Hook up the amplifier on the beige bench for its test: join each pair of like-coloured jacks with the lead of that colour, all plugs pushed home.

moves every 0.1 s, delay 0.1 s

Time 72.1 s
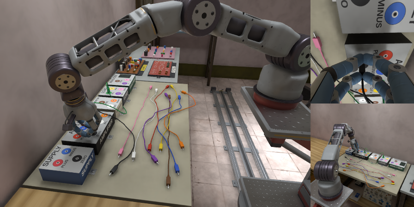C529 R444606392503595532401499512000t518498646i518507646m482507647r482492646e526513399

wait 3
R500503500t500528479i500458467m500457466r500542467
R500502500t500512491i500476485m500475484r500525484
R500501500t500492499i500501498m500500497r500500497
Rt500485501i500511500m500510500r500490500
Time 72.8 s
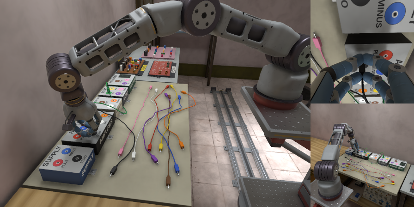C529 R444606392503595532401499512000t518495645i518506645m482508646r482491646e526513399

R500499500m500512501r500489501
R500496500i500510502m500512502r500489502
R500490499m500505501r500496501
R500484498499500500500m500501500
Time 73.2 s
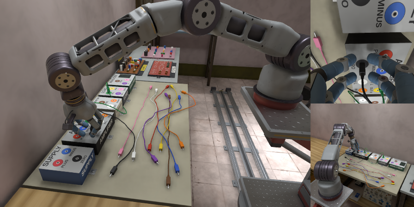C529 R444604392503595531401499512018t518483646i518517646m482520647r482480647e527512399

R500479496495501501500m500499500r500501500
R501479495491501502500r500501500
R503480494486502504500m500499500
R505483492483502505500
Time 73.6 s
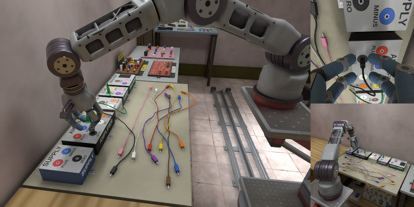C529 R444596389501598520401498514019t518482646i518517646m482519647r482481647e529503402

R506485492482503505500
R507487490481503504500t500501500i500499500m500498500r500502500
R509489491481503504500t500501500
R510491491481502505500t500509497i500486495m500486495r500514495
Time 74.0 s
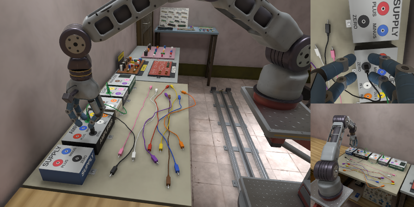C529 R447591385494600495402495519018t518483646i518517646m482517647r482483647e535490408

R511494491481502505500t500501500i500499500m500498500r500502500
R511496491481503505500t500502500i500496499m500495499r500504499
R512498491481503505500t500512495i500484492m500483492r500517492
R513499491481503505500t500499501i500502501m500502501r500498501
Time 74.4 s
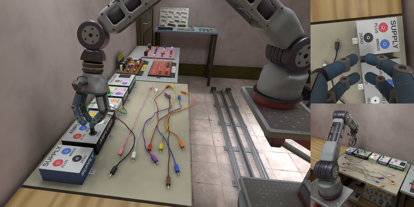C529 R452589380486594469403494524003t518489645i518508644m482508644r482492644e540481414

R515502492481503505500t500497502
R515503491481503505500
R515505491481502505500
R516506491481502505500
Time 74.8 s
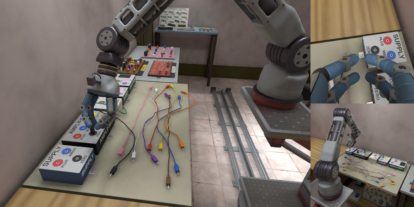C529 R458589376479582447404494529011t518486647i518513646m482513646r482487646e542477419

R517509492481503505500
R517512492481503505500
R517515492481502505500
R516518493481502505500
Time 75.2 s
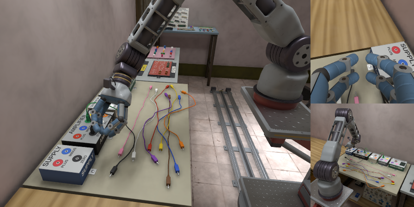C529 R465594372472564429406496534011t518486647i518514646m482514646r482486646e540479422

R516521493481503505500
R515525494482503505500
R513527496484503505500
R509528497486502504500
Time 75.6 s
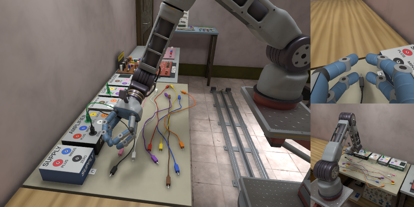C529 R471603369465542417408498538011t518486647i518514646m482514646r482486646e532490424

R506526498489501503500
R504522500492501502500
R502513500
hold
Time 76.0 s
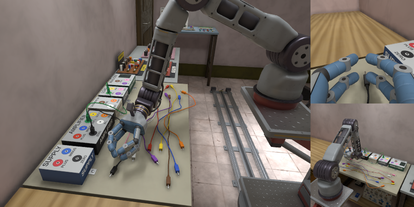C529 R472611369462531413408500540011t518486647i518514646m482514646r482486646e526502425

hold
hold
R499501501502499500500
R497502501504499499500
R496502501505498498500
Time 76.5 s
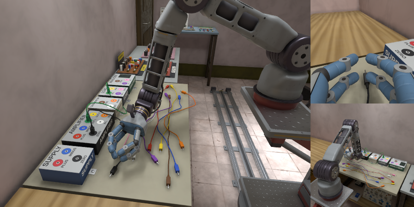C529 R472612369463534413408500539011t518486647i518514646m482514646r482486646e526501425

R497502500506498497500
R497502500508498497500
R497503499509498497500
R497504499509497496500
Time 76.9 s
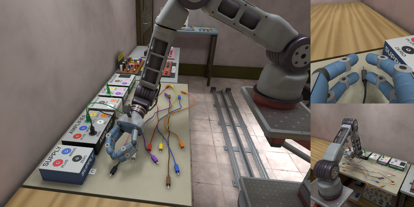C529 R471613369467544416407500536011t518486647i518514646m482514646r482486646e528498424

R498504499509497496500
R498504499508498497500
R498506500507498498500
R498510500
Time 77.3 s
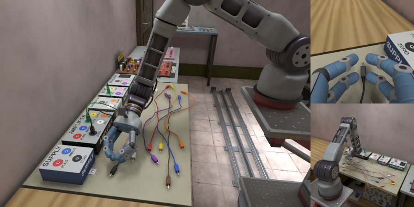C529 R470615369472554421406500533011t518486647i518514646m482514646r482486646e529496422

R499512500502500499500
R500512500
R500508500
hold
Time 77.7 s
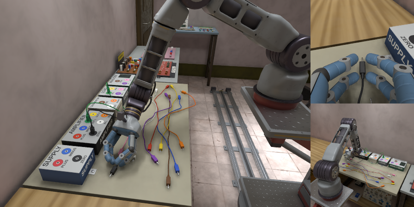C529 R470620369473556422406500533011t518486647i518514646m482514646r482486646e527499421

hold
R500500500
Rt500504500i500498500m500497500r500503500
Rt500505500i500496500m500495500r500504500
Rt500505500r500505500
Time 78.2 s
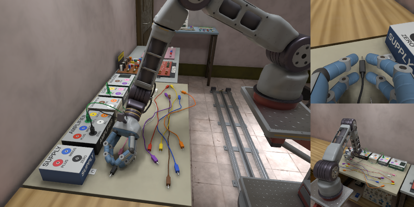C529 R470620369473556422406500533009t518488647i518513646m482513647r482487646e527500421

Rt500505500i500496500m500495500r500505500
Rt500505500i500496500m500495500r500505500
Ri500496500m500495500r500505500
Ri500496501m500500499r500500499
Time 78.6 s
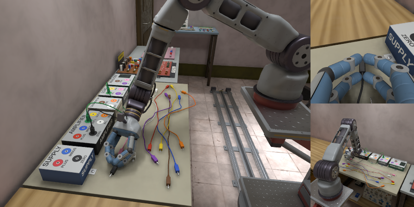C529 R470620369473556422406500533000t518494647i518509646m482508647r482492647e527500421

Rt500504499i500495500m500500499r500500499
R500500500t500506499i500494499
Ri500493499
Rt500506497i500491496m500493497r500507497
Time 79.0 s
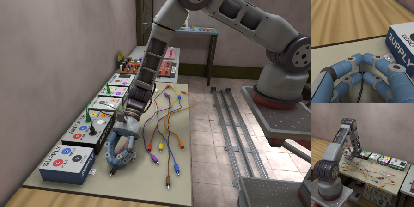C529 R470620369473556422406500533000t518496648i518508648m482508647r482492646e527500421

Rt500507496i500488494m500491496r500509496
Rt500506497i500490496m500493498r500506498
Rt500505497i500492496
R500498500i500492497
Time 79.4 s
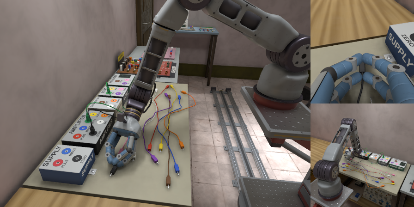C529 R470620369473556422406500533000t518496647i518507648m482507647r482492647e527500421

R500496500
R500492500
R501488501t500505498i500493497
R502481502501499500500
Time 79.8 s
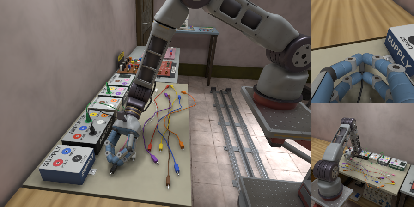C529 R470617369473556422406500533000t518495647i518507648m482507647r482492647e528497422

R502473502504498500500t500504498
R501466501508497499500
R499460499512496498500i500494497
R497460498515495498500
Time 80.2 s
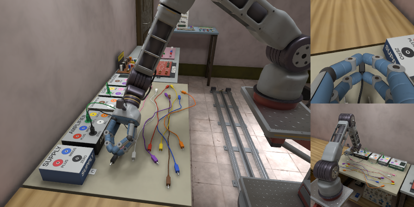C529 R470604370476564427404498529000t518495647i518507647m482507647r482492647e536485421

R494464497517495498500t500504498
R492471497518494498500
R491476496519494498500
R490480496519494498500t500503498
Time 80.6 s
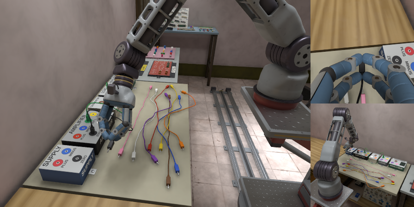C529 R468592369483580443402494520000t518495647i518507647m482507647r482492647e544475416

R489483495519495498500i500495498
R488488495518495498500
R488491495518494498500
R487494496519494498500
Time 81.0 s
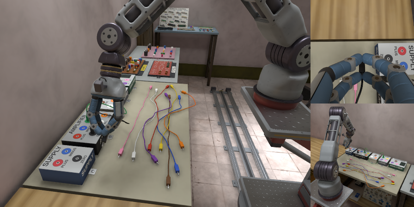C529 R463587367489593464401493511000t518494647i518507647m482507647r482492647e546476410

R486495496519494498500t500503498
R484498496519495499500
R483500496518495499500
R483502495518494498500t500501498i500496498r500506498
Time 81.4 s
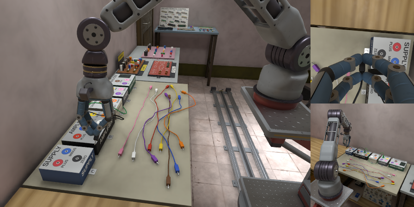C529 R457585366493599488400493502000t518494646i518507647m482506646r482493646e542483402

R482505495519494498500
R481507494519494498500
R480508495518495499500
R480509496516495499500m500496498r500505498
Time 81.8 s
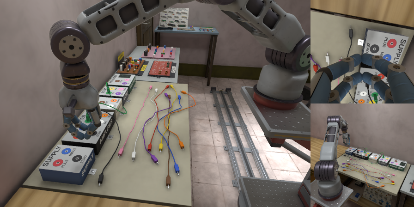C529 R449588365496599514400497492000t518493645i518506646m482506646r482493646e535499392

R482510495514495499500
R484510495511496499500
R486509495508498500500t500503499
R490506496504499500500
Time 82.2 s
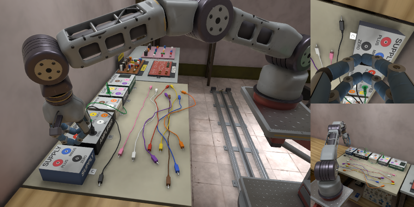C529 R442591364496596529401500487000t518493645i518506646m482506646r482493646e530520385

Rr500504498
R498500500
hold
Rm500496498
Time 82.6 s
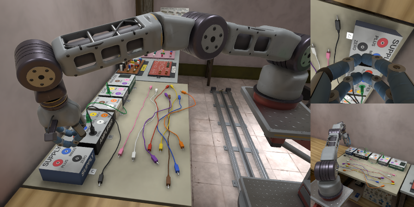C529 R441592363496595530401500486000t518493646i518506646m482506646r482493646e529525385

R500500500
R500500500499500500500t500501500i500499499m500498499r500503499
R500500500496501501500t500496500i500505500m500503500r500498500
R501498500493502501500t500490500i500512500m500509500r500492500
R503497500490503501500t500488500i500513501m500510500r500490500
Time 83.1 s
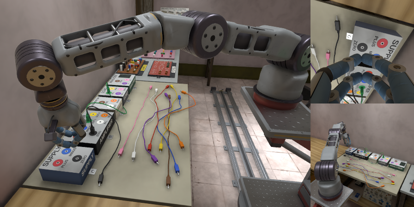C529 R441592363496596527401499487001t518491646i518508646m482508646r482492646e529520386

R504498500487504502500t500492501i500509501
R505498500484505503500t500498501m500504501r500496501
R506498500482505503500i500501500
R507498499481505502500i500499500
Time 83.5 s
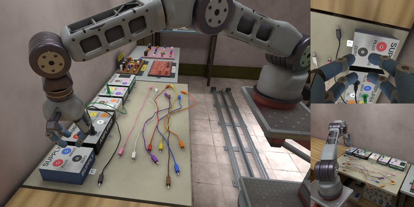C529 R443591362494599509400494494021t518481647i518518647m482517647r482484647e532505393

R507498499481505502500t500501500m500499500
R508500499481505503500t500501500i500498500
R509500500481505503500t500501500
R509500500481505502500t500501500
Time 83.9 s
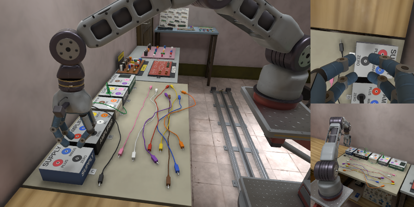C529 R446591361490598483401490503018t518483647i518517647m482516647r482484647e536492401

R509502500482505502500
R509502499482505503500t500501500i500499500r500501500
R509503499481505503500
R509504500481505502500
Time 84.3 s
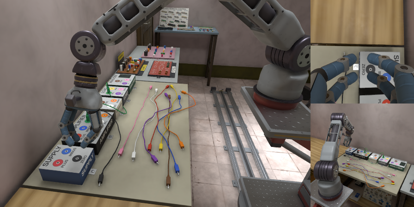C529 R449591360484590460402488513016t518484647i518516647m482516647r482484647e538486407

R509506500481505502500
R509507499481505503500
R509508500481506503500
R509509500481505503500
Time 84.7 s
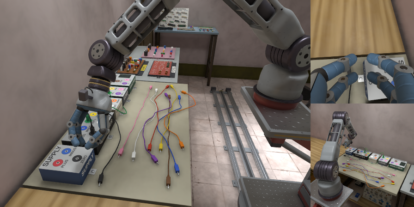C529 R453594360477576439403489523016t518484647i518516647m482516647r482484647e537485413

R509511500481505503500
R508513500481505503500
R508515500481505503500
R507518501482505502500
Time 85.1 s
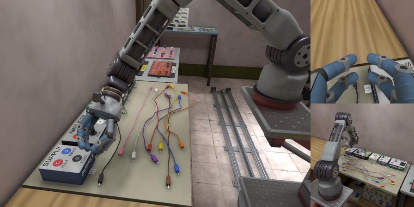C529 R456598359470557424406493532016t518484647i518516647m482516647r482484647e533490416

R506520501483505502500
R505521501485505502500
R504522501488504502500
R502519501491503502500
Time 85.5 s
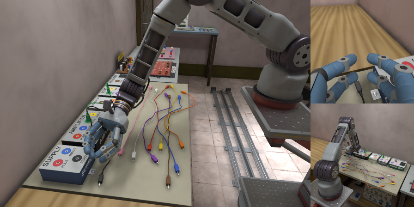C529 R459605359463538415408499539016t518484647i518516647m482516647r482484647e527501418

R501514501494501502500
R501507500497500501500
hold
hold
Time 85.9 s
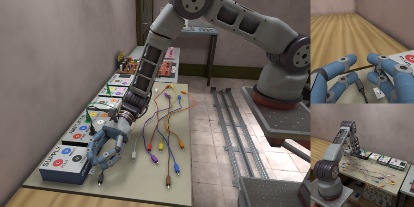C529 R459610360461531413409500541016t518484647i518516647m482516647r482484647e525506418

hold
R501505502
R501510503
R501515504
R501515503
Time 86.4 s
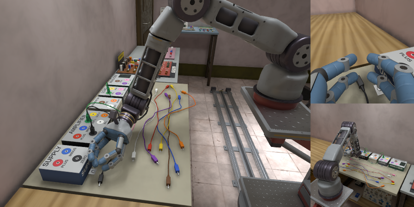C529 R459613361461531413409500541016t518484647i518516647m482516647r482484647e524508419

R501516502
R501513500
R500510500
R500508500
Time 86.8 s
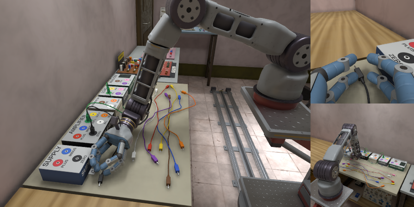C529 R460619361461531413409500541016t518484647i518516647m482516647r482484647e522513419

R500506500
R501504499
R501504499
R501505500
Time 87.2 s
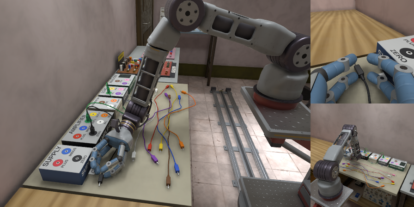C529 R460621361461531413409500541016t518484647i518516647m482516647r482484647e522515419

hold
hold
Rt500502500i500498500m500498500r500503500
R500502500t500505500i500494500m500494500r500506500
hold
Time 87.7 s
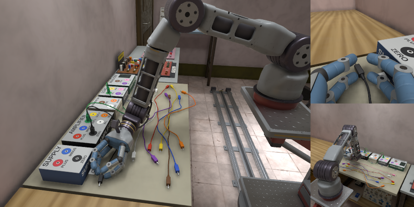C529 R460621361461531413409500541012t518486647i518514647m482515647r482485647e521515419

R499502500t500505500i500494500m500493499r500507499
Rt500505500i500494500m500493499r500508499
Rt500505500i500494500m500493499r500509499
Rt500505500m500499499r500504498
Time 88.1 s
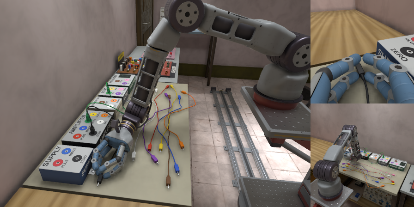C529 R460621361461531413409500541000t518492647i518507647m482510648r482486649e521515419

Rt500503498i500493496m500492496r500511495
R499500499504501498500t500516492i500476487m500475487r500529486
R499498499508501496500t500526483i500462473m500460474r500544472
R499498498509500496500t500533476i500455461m500454462r500551459
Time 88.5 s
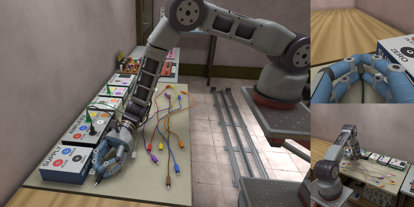C529 R460621361462536415409501541000t518495646i518504646m482508646r482491647e523512418

R499498498508500497500r500547461
R500500499505500498500i500456462
R500499499503500499500
R500498500502500499500
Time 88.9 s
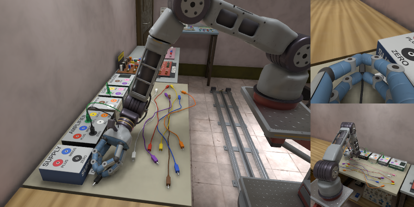C529 R459620360463544418409500541000t518496645i518504646m482507647r482492647e524508417

R500494500503500499500
R500489500502500499500
R501483501
R502476503503499499500
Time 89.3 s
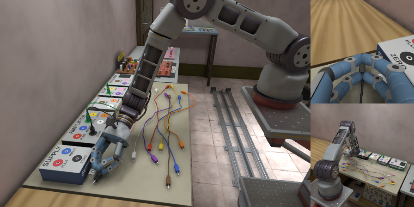C529 R460617360463546419409500541000t518496645i518504646m482507647r482492647e526504417

R503468504507497499500
R503461503512495499500
R503460503516494498500
R503462503518494498500
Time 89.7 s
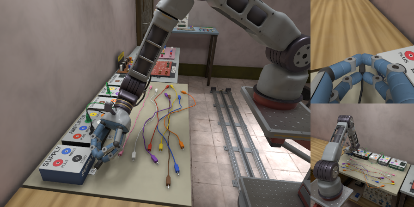C529 R461602362469558425407496536000t518496645i518504646m482507647r482492647e534488417

R501468503519494498500
R499474502519493498500
R498479501519493498500
R497483501519493498500
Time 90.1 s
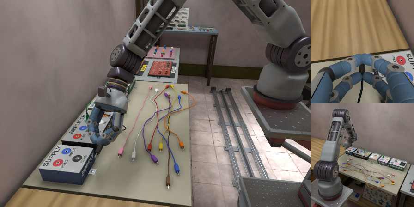C529 R461592364476577441404490525000t518496645i518504646m482507647r482492647e543478414

R497485500519493498500
R495489501519493498500
R494491500519494498500
R493493501519494498500
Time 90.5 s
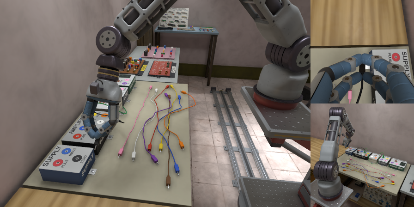C529 R459587364483590461402487513000t518496645i518504646m482507647r482492647e545476409

R493495500520493498500
R491498500520493498500
R490499499520494498500
R489500499519494498500
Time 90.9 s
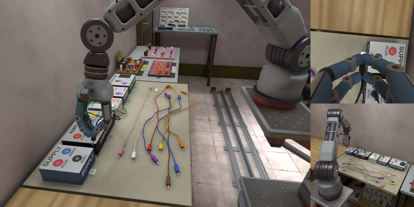C529 R456585365488598485401488501000t518496645i518504646m482507647r482492647e543481402

R488502499519494498500
R487505499519493498500
R486506498519493498500
R484508497519493498500
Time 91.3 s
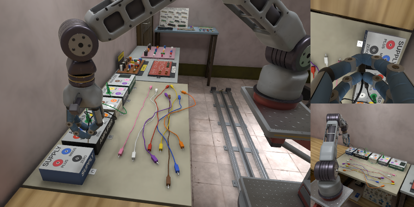C529 R451587365491599511401493489000t518496645i518504646m482507647r482492647e538493393

R483509496518494498500
R484510496516494499500
R485510496514495499500
R486509496510497499500
